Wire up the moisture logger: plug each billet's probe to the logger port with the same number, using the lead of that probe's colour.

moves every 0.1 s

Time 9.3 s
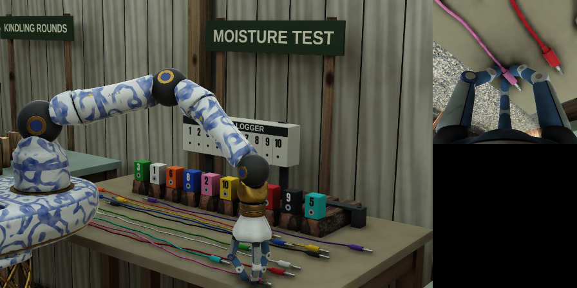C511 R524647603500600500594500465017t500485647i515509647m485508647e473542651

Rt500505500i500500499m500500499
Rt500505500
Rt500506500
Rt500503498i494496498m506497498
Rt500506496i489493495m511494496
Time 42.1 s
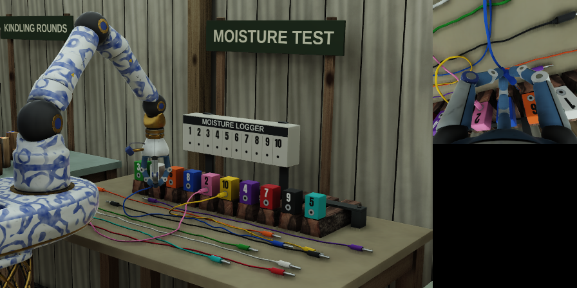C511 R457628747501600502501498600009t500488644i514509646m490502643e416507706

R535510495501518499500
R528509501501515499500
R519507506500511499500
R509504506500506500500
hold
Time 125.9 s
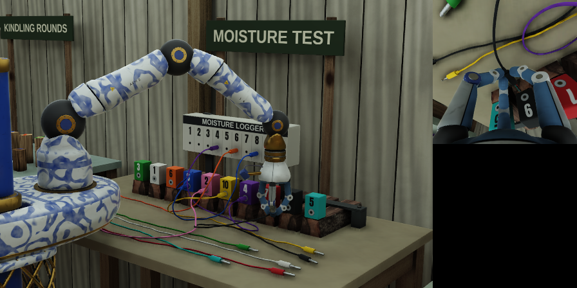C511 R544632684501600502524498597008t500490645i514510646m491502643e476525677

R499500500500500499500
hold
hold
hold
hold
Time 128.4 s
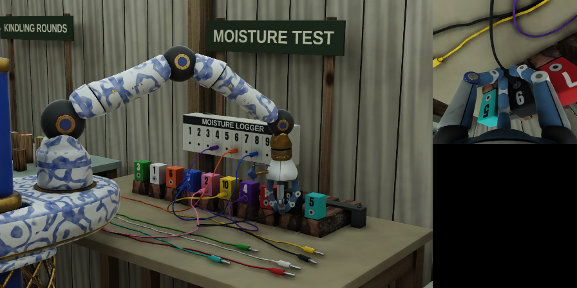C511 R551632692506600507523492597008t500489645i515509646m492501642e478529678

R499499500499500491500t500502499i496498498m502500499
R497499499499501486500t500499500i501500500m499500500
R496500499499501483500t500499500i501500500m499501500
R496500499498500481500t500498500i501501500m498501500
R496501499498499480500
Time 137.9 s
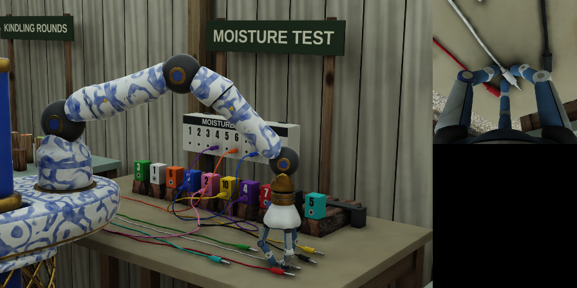C511 R544647627500600500596500472023t500481647i517510646m483510647e481533638

hold
R500503500
Rm501499500
Rt500503500i498499500m502498500
Rt500505500i496498500m504497500
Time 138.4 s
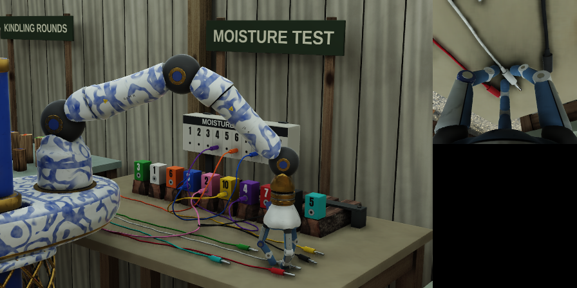C511 R543647627500600500596500472021t500481647i516510646m484509646e481533637

hold
Rt500505500i496498500m504498500
Rt500505500i501500500m500501500
Rt500505500m500501500
hold
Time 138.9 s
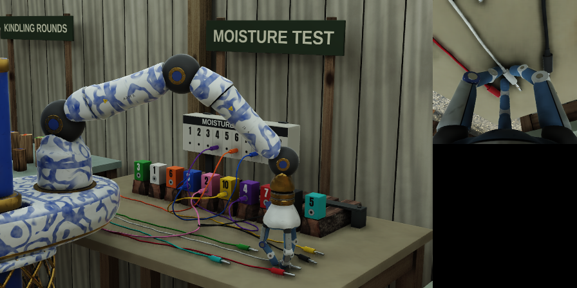C511 R543647627500600500596500472016t500486647i516509647m485508647e481533637

Rt500503498i493496497m507496497
Rt500507496i487492494m512493494
Rt500509495i483490492m515491492
Rt500509495i485492493m512495494
Rm511496494
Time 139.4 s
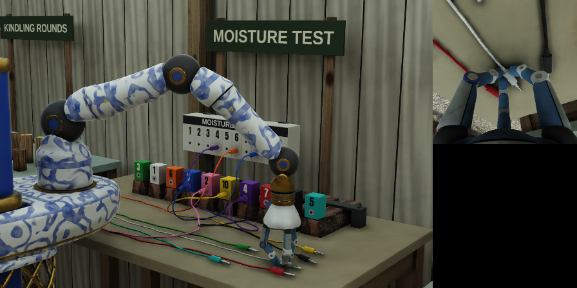C511 R544647627501600500596499472008t500489645i514508646m491502644e481533637

hold
R499501499
R499497499
R497488502500497501500
R493478507500494500500
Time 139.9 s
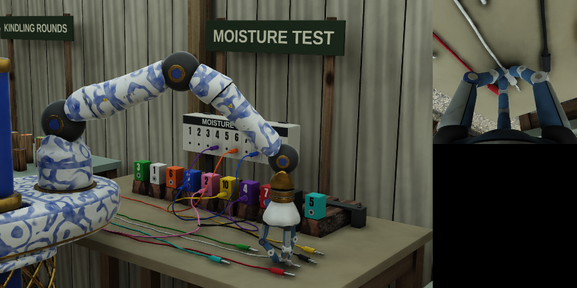C511 R543646627500600500596500474008t500490645i514509647m492501643e481531638

R483471517500490500500
R473470527500488500500
R466474535500487500500
R463479538500486501500
R462484539500486501500
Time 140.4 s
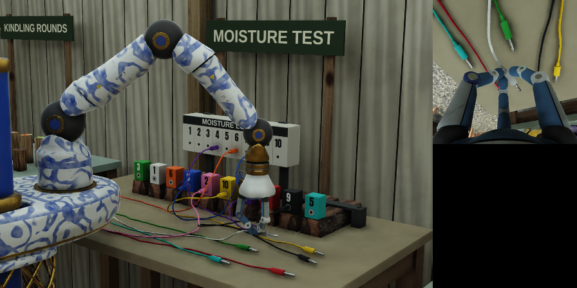C511 R527631644501600500600499498008t500490645i514509647m492501643e470512644

R462488540500486501500
R462491541500486501500
R462492541501486501500
R462493541501487501500
R462495541500487500500
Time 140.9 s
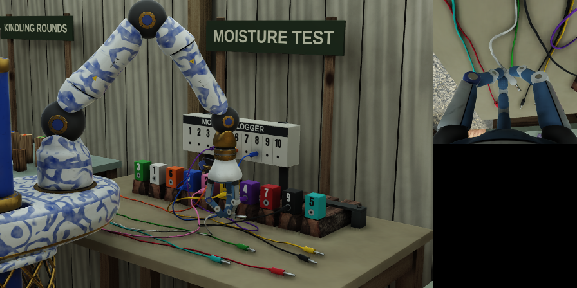C511 R507627665502600500598498522008t500490645i514509647m492501643e459500654

R462496542500486500500
R462497542500486501500
R463497542500486501500
R464498542501486500500
R464499542501486500500
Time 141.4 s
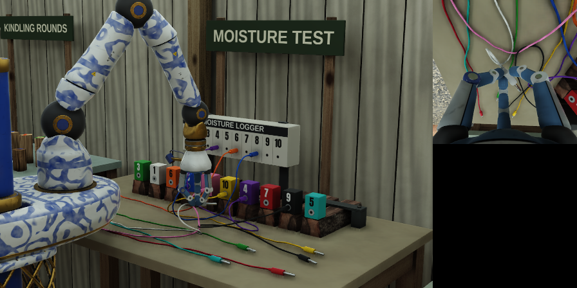C511 R488625688502600500589498546008t500490645i514509647m492501643e450494665

R464499542500487501500
R464500543500487501500e489498518
R464501544501486500500e490499518
R465501543501486500500
R466501544500486500500
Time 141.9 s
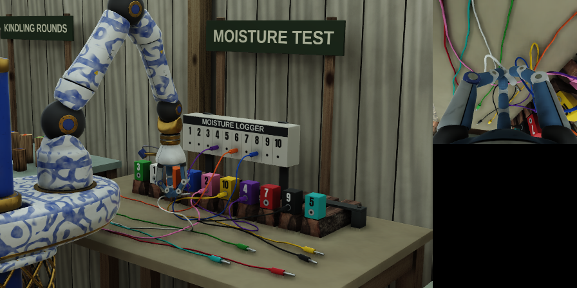C511 R469626711502600501574498567008t500490645i514509647m492501643e443493676

R467502544500487500500
R466502545501487500500
R467503545501486501500
R468503546500486500500
R470504547500486500500
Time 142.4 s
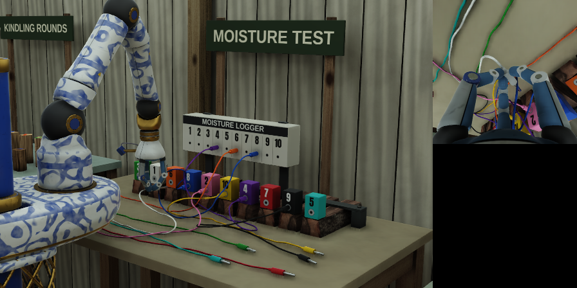C511 R451627735502600501555498583008t500490645i514509647m492501643e438496690

R471504548501486500500
R473505548501487500500
R475506549501487500500
R480507552501486500500
R487508551501486500500
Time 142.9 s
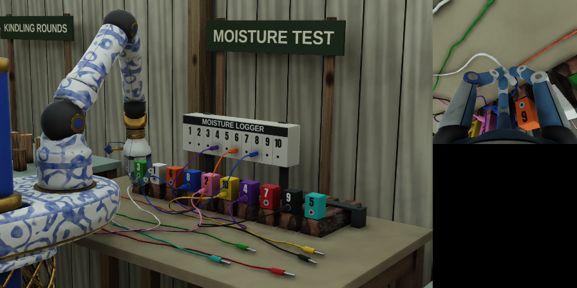C511 R439630761502600501533498594008t500490645i514509647m491501643e435504706

R497508542501489500500
R504506530501492500500
R505503516
hold
hold
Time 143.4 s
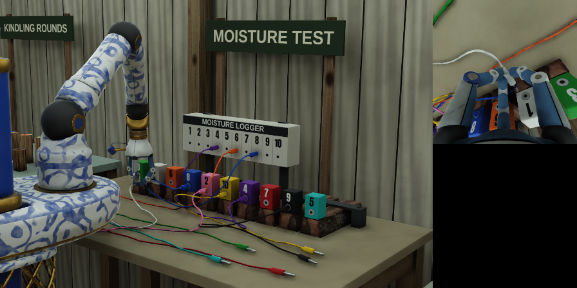C511 R440633772502600502524498597008t500490645i513510646m491500643e437513713

hold
hold
R501498504500494499500
R502496508500489499500
R504497509500492500500
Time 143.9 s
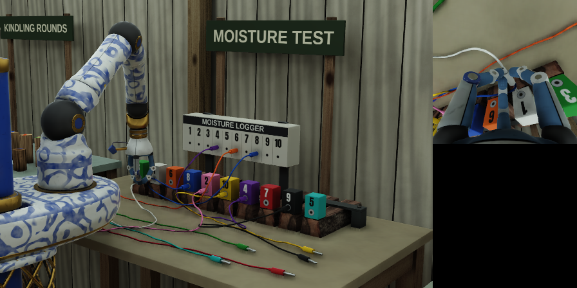C511 R440632774502600502515497599008t500490645i512510646m491500643e437513713

R506499507
R506500507
R505500507501499499500t500508496i488489492m510500496
R504500506503500497500
R504499506505500496500e497496499
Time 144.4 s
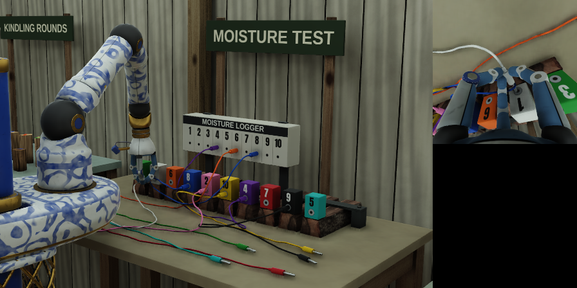C511 R443632777504600505514495599008t500489645i513508646m491499643e438515714

R506499507505500497500i487492493m509503497
R505501506
R505500507m509500496
R506500508
hold
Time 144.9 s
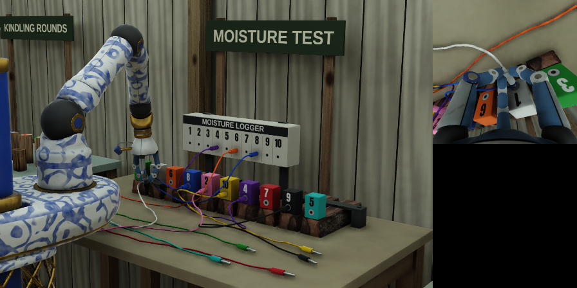C511 R445632779506600507514492599008t500489646i514508647m492498643e438515714

hold
R503500504i486492492
hold
Rm507500496
R501500501503500501500t500506497i490494494m503502498
R500500498507501501500t500499500i497498498m498508502
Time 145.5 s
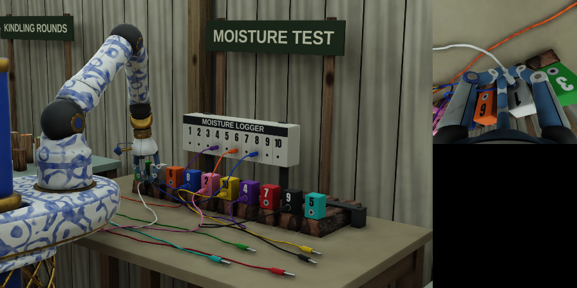C511 R445632779506599511514488598008t500488646i513508646m492498643e438514714

R499500497512503502500t500495501i502501500m493511504
R498501496517504502500t500494501i502501500m491509504
R498501495519505502500t500494501m492509503
R497502495518505501500t500497500m495508502
R497502495518506501500t500499500m497507501
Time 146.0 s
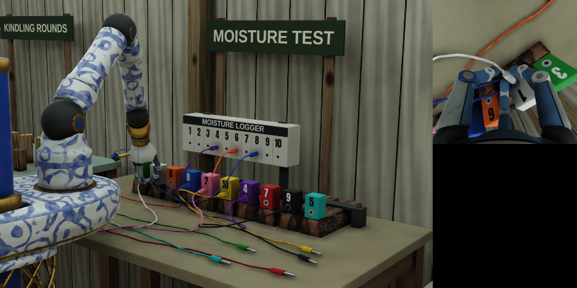C511 R444632778507592540523460589022t500481647i516509646m483510647e434507709

R497501496518507500500m498505501
R497500496518508499500t500501500m499503501
R496500497518508497500m500501500
R497501497517509495500m502497499
R497501497516510493500m503496499
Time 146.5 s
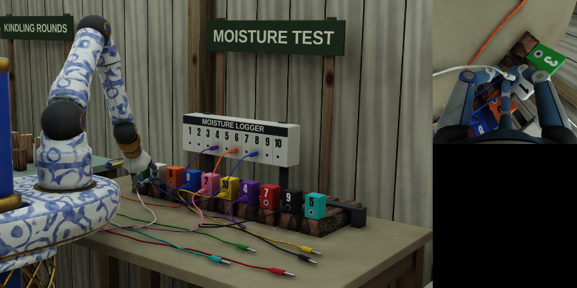C511 R443632777518574564532434568022t500483646i516509647m482512647e415508717

R496501497515510491500
R496502497514510489500t500499500
R496503498512509487500
R496503498510509487500m500499500
R496502498506506491500
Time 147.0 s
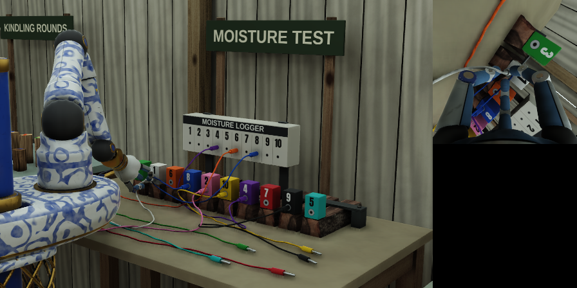C511 R442632776542553573526415547020t500482646i516509647m484509647e396519725

hold
R499501500
Rt500499501
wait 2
R499501500t500499500
R499502500
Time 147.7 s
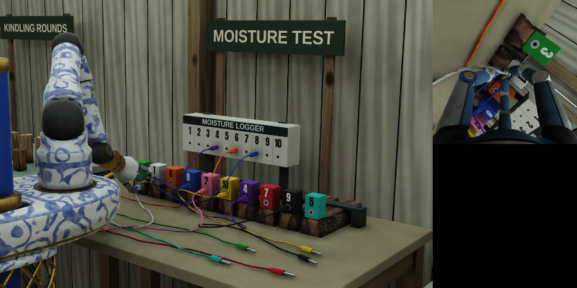C511 R442633775544552573525415546020t500482647i516509647m484509647e393521726

hold
hold
hold
R498501500503503493500t500504500i496498500m504498500
R496503500507505486500t500505500
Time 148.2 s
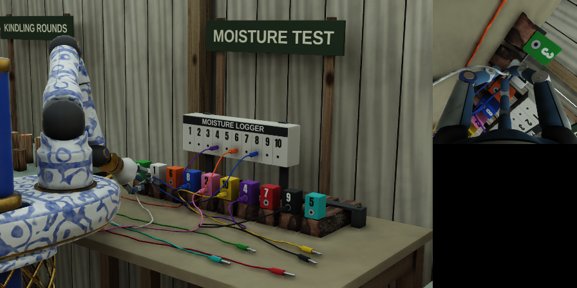C511 R441633775549547573521412543017t500484647i514509647m485508647e391523727

R495503499508506483500i496497500m505498500
R497502498507506484500t500505500i496497500m505497500
R500501501505504489500t500502500i498498500m502499500
R503500505t500508496i489494494m511493494
R506499506t500502500i498499500m502499500
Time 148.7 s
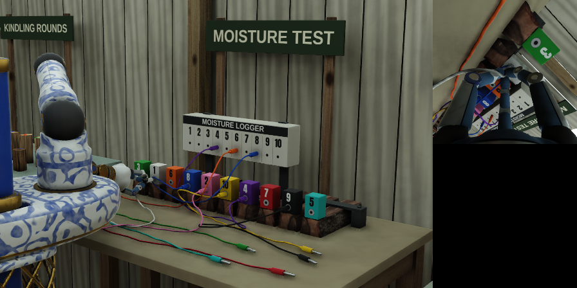C511 R442634776561531573506406535004t500490645i509504645m491505646e379536730

R507498507t500505498i493497497m507496496
R509499511t500505498i493497497m508495496
R511500514t500507496i491496495m509496495
R512501516t500509496i489496495m511496495
R511501514t500509495i488495494m512496494
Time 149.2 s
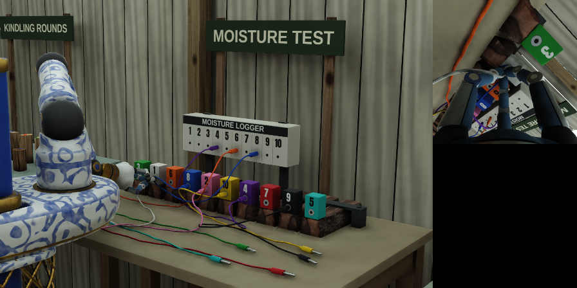C511 R444633779561531573506406535004t500489647i510502645m491502644e381536731

R511501514t500511495i487495494
Rt500512494i486496493m513496494
Rt500514493i485496492m514496494
Ri484495491m515496493
R509503511m515495493
R504503506t500510494i489497495m510498496
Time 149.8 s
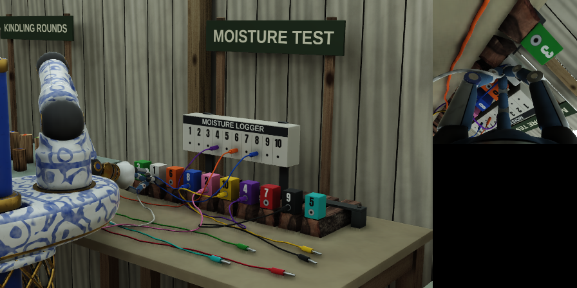C511 R444632779561531573506406534005t500488647i510501645m491500643e382536731

R500503501t500501498i499503500m500504501
R499503500502500499500t500494500i505507502m493508503
R500503501504500497500t500493500i506508502m492509503
R501502503505500496500t500493501i507508503m491509504
R502502502505500496500t500495500
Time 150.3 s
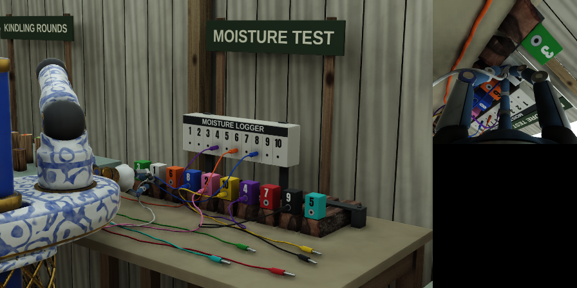C511 R444633779562524574502404529021t500481647i516509647m484510647e380540732

R504500505504500497500i502501500m499501500
R507500508t500498500
R508500508i499499499m501499499
R506500507
R503500504t500501500
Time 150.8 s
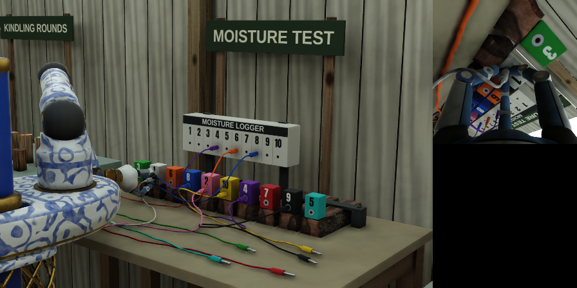C511 R447633783563521575500404527023t500479646i516509646m484510646e381543733

hold
hold
Rt500501500
Rt500502500i498499500m502499500
R501499500t500505500i496498500m504497500
hold
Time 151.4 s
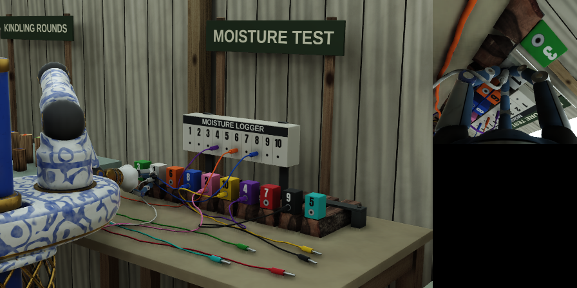C511 R447633783563521575500404527017t500483646i514508646m486508647e381543733

Rt500505500i496498500m504497500
Rt500505500i496498500m504498500
Rt500501500i496498500m504498500
Rt500502499i499499499m502499499
Rt500510495i488493493m512493493
Rt500518491i479488486m521488486
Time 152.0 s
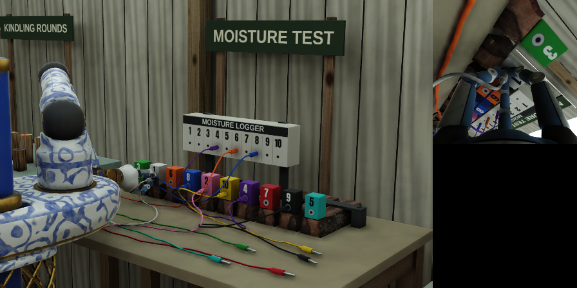C511 R447633783563521575500404527010t500487646i511507646m489506646e381543733

Rt500523487i474484480m527485480
hold
Ri475485481m525485481
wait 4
R498500498
R497500497
R496500495
R495500493
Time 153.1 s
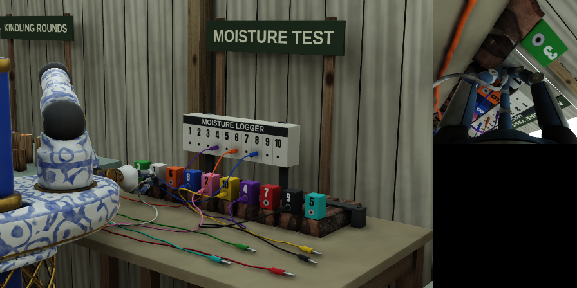C511 R447633782563521575500404527008t500488646i510507646m490506646e381543733

R494500492
R494500493
R495499495
hold
hold
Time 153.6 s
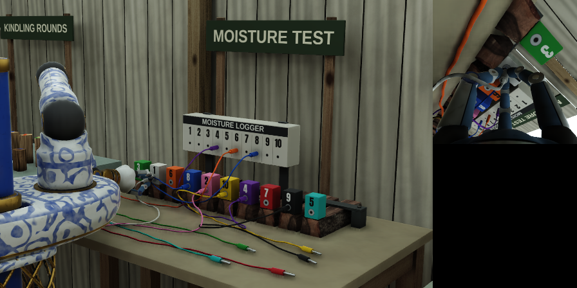C511 R445633780563521575500404527008t500488646i510507646m490506646e380543732

R500500499
hold
R499500498
R496500496
R494500492
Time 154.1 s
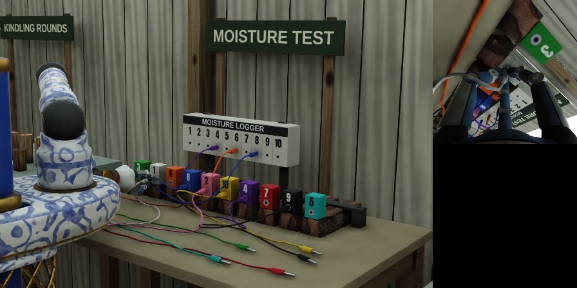C511 R445633779563521575500404527008t500488646i510507646m490506646e379543732

R492500490
R490499489
R491497492497504504500
R492495495495508508500
R492493498493511511500
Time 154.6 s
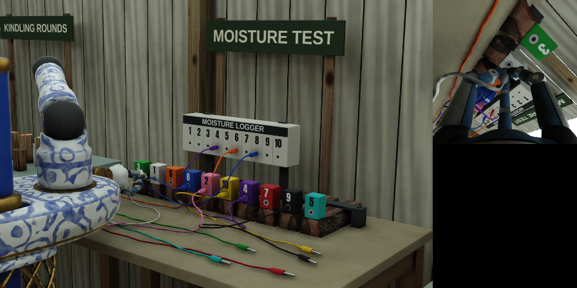C511 R441633775565525572504404529008t500488646i510507646m490506646e378537730

R492493498492511512500
R492493498492512513500
R493493498492512513500
R493493499492512513500
R493494500492512513500
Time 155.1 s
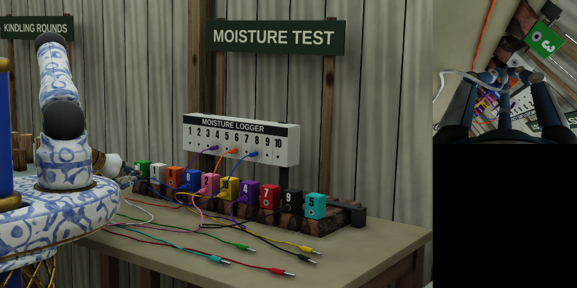C511 R436630773569551551535414538008t500488646i510507646m490506646e382519722

R494495500492512513500
R495495500492512513500
R496495500493512513500
R497496501493511513500
R498497501492511513500
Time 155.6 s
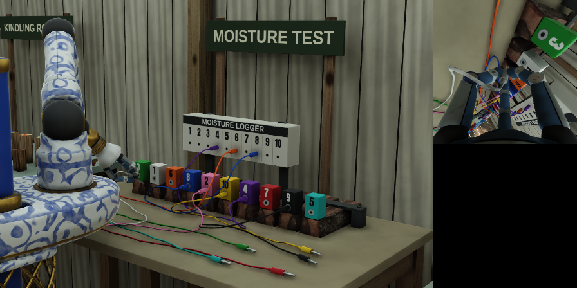C511 R433628772564570530559429539008t500488646i510507646m490506646e390510718

R499498500492511512500
R499499500493510510500
R500501501495507508500
hold
R500500500499501502500
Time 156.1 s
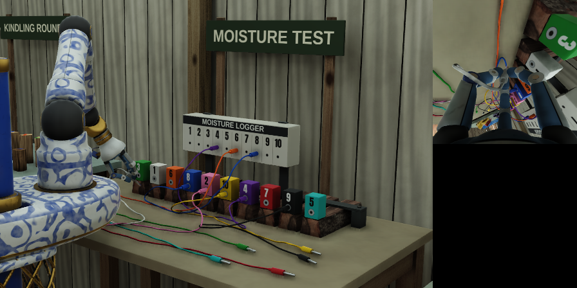C511 R432628773553584512577446535008t500488646i510507646m490506646e401509718

hold
hold
hold
hold
R501500499
hold
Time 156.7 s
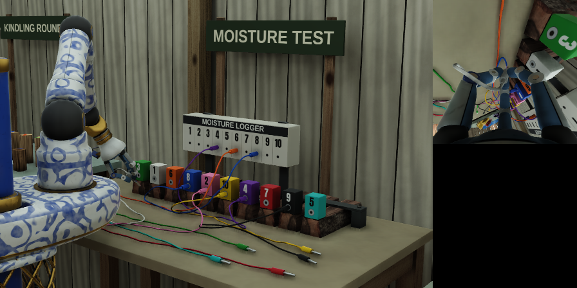C511 R432628772553584511577447535008t500488646i510507646m490506646e402509718

hold
hold
R499498498502497496500
R499496497505494493500
R499496497507491490500
R501497498507489488500
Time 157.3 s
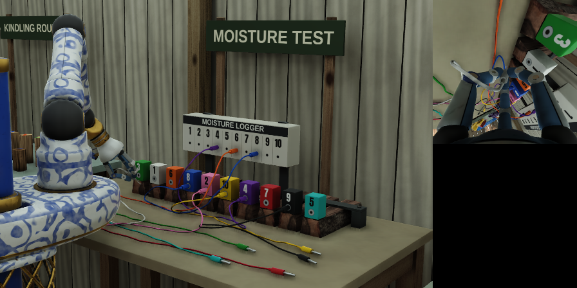C511 R433627772559578521569438537008t500488646i510507646m490506646e395508717

R502500499507488487500
R504501499508488486500
R505503500508488486500
R506505502508488487500
R506506503508488487500
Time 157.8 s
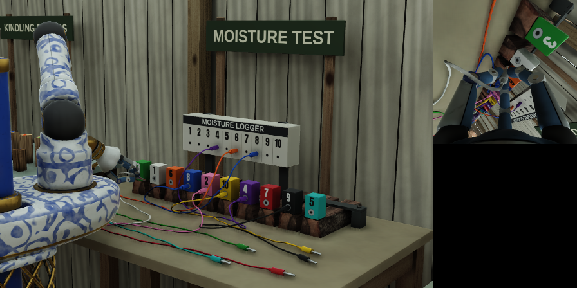C511 R435628773569558544543419540008t500488646i510507646m490506646e382514719

R507507502509488487500
R507508502509488487500
R509508503508488487500
R510509503508488487500
R509509503508488488500e488543514
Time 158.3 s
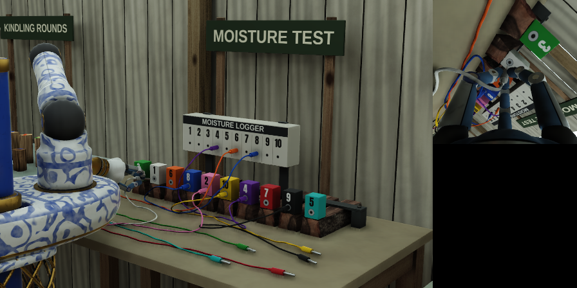C511 R440631775568534566514407533008t500488646i510507646m490506646e377531727

R507508502507490490500e491538511
R505506502505492492500
R504503501
hold
hold
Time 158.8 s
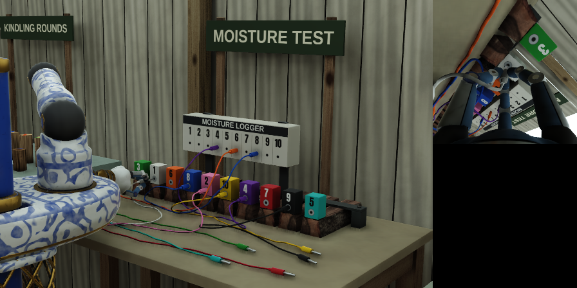C511 R442633776563521575500404527008t500488646i510507646m490506646e374543731

hold
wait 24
R502500502
R503499504
R504499504
R504499504
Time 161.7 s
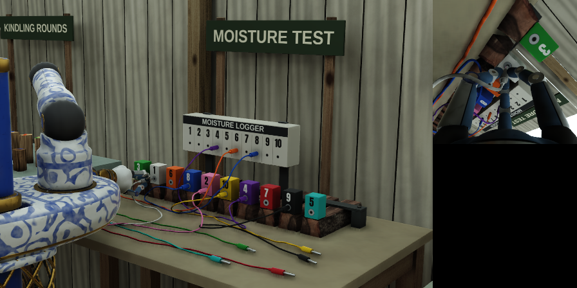C511 R443633777563521575500404527008t500488646i510507646m490506646e375543731

R504500504
R504500505
R505500505
R505500505
R503499503
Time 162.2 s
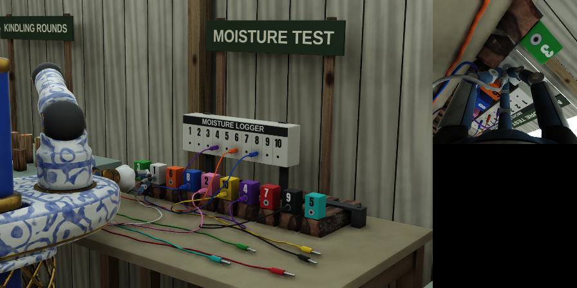C511 R445633780563521575500404527008t500488646i510507646m490506646e377544732

hold
R501500501
hold
Rt500524485i471482476m529483476
R503500503t500532476i463478463m537479463
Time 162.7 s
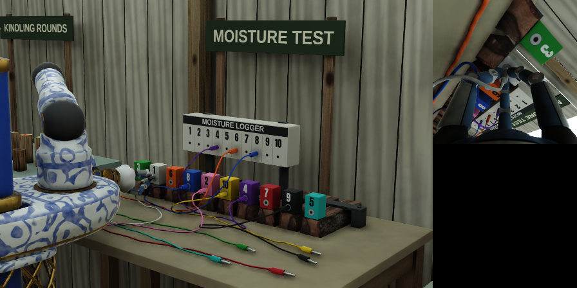C511 R445633780563521575500404527007t500488646i510507646m490505646e377543732

R505500505t500533475i462477461m538478461
R507499508
R508499509
R508499509
R509500511
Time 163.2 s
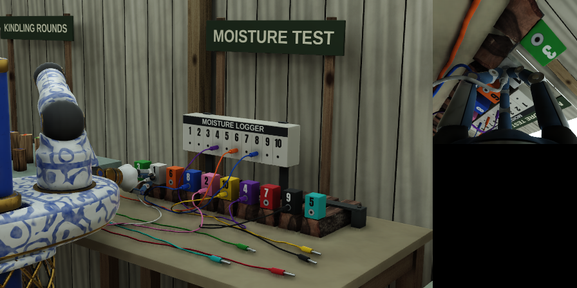C511 R447633782562521575500404527007t500488646i510506645m491505645e379544732

R511500512
R509499511
hold
R506499508
hold
R506499507
Rt500533476i462479464m537480464
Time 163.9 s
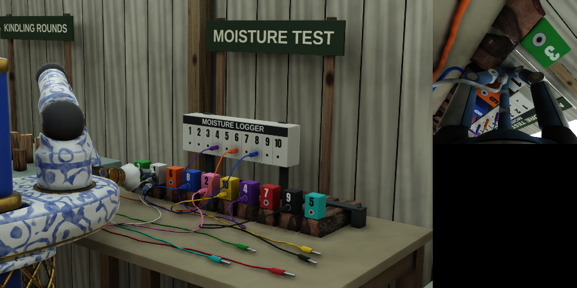C511 R449633784562522575500404527006t500488646i510505645m491504645e380544733

R503499503t500525483i470483475m529484475
R500499500t500508495i489494493m510495493
R499500499t500495500i504503501m495504501
R499500498t500494501i507504502m493506502
R497500495t500494501i507505502m492507502
